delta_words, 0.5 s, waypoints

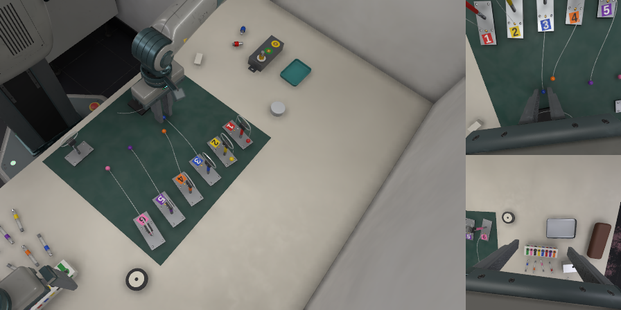R -284 720 9, 0 100 0, -69 0 -72, 128. L -113 846 510, -1 100 0, -67 0 -74, 21. Camera 869, 8 90 42, 100 -9 0

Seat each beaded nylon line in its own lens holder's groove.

R right 0 tipaway 0 L down 10 tipaway 0
